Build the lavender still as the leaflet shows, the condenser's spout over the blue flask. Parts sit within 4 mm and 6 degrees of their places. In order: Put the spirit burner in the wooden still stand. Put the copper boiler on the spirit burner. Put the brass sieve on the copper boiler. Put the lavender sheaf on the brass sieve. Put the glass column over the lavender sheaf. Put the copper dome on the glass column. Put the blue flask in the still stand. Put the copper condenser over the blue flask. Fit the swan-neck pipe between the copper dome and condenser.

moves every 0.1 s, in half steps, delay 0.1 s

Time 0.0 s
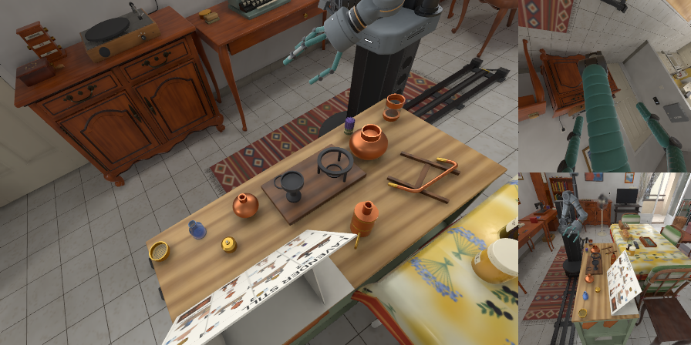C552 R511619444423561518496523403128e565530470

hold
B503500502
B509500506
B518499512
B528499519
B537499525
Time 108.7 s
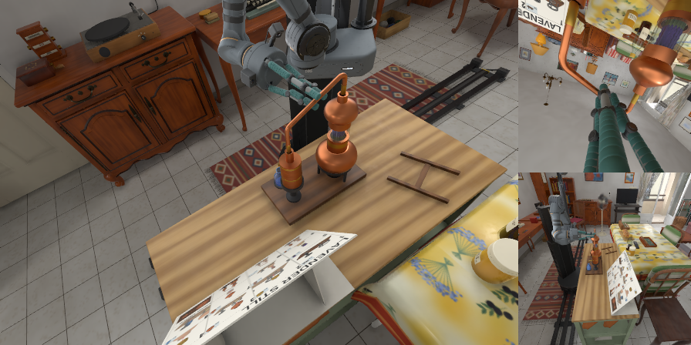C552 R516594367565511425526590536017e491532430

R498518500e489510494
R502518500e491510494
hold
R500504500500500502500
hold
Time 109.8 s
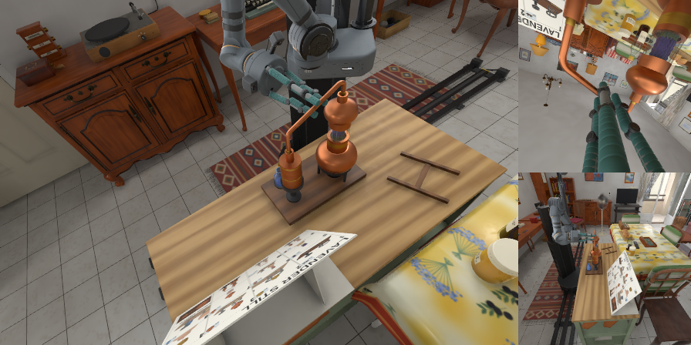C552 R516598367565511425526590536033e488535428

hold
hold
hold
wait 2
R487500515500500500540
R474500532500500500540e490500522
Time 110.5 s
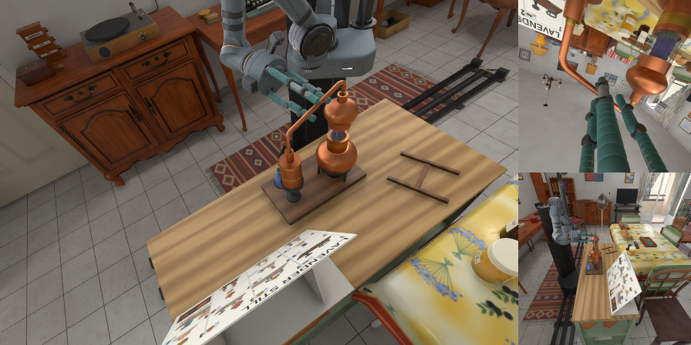C552 R515598368565512425526590536044e487534429

R463498546500500500540e490504531
R460498553500500500540e482508534
R453498559500500500540e477512537
R448498564500498500540e473512538
R453500559500498500537e470510535
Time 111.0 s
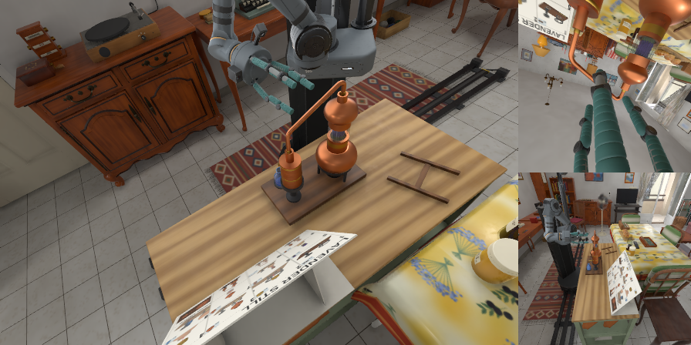C552 R505598381564512424526590536078e484536437

R463500546
R479500527
hold
hold
hold
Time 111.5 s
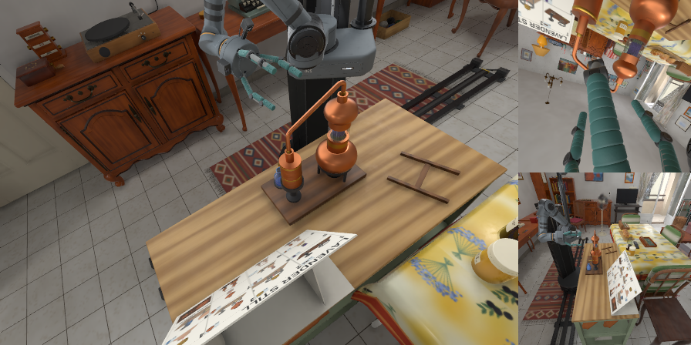C552 R498598390565512425525590536111e478537443

hold
hold
hold
hold
hold
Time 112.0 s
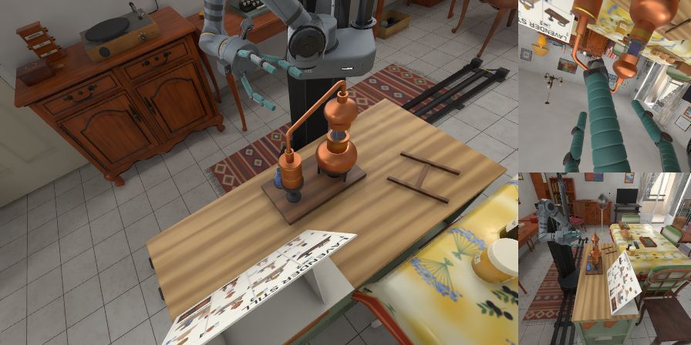C552 R498598390565512425525590536111e478537443

hold
hold
hold
hold
hold
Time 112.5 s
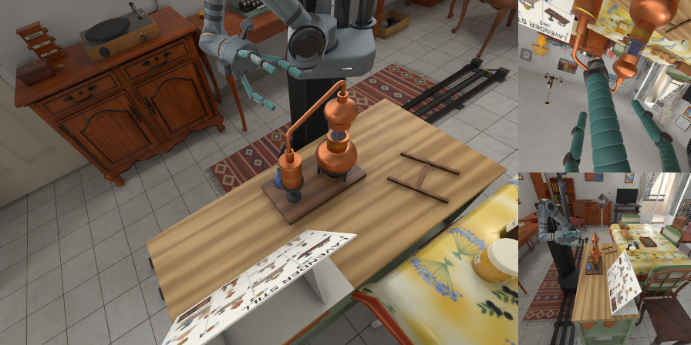C552 R498598390565512425525590536111e478537443

done
